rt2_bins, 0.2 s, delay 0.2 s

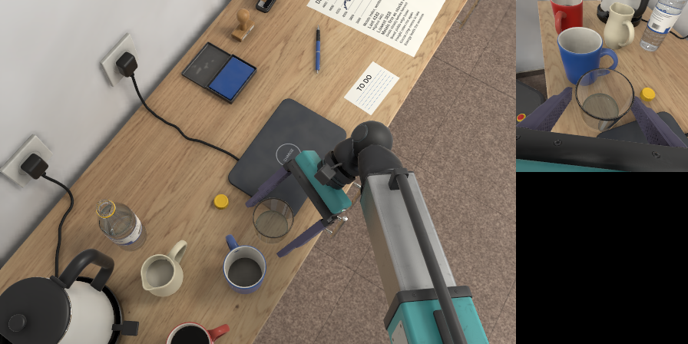R 640 114 44, -26 72 -65, 94 35 0, 108. Camera 406 203 978, 35 -9 -93, -20 -98 2

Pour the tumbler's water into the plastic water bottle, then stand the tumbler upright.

0 128 128 128 128 128 128 135
